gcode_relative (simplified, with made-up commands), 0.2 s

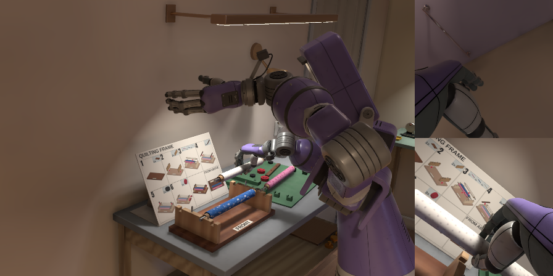R 466 -307 163, 38 -12 -92, 90 -18 39, 25, tips 16 26 124, 20 66 125, 4 66 126, -12 65 122. L 407 301 590, 96 -27 -1, -25 -93 28, 96, tips 15 12 123, 21 -106 124, 4 -106 125, -13 -107 122. Base. Camera -84 1256 805, 39 -87 -30, -90 -42 4

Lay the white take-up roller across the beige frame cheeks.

T1 G91 G1 X24.2 Y53.7 Z-3.4 A-0.6 B-0.7 C-0.4 S10.5
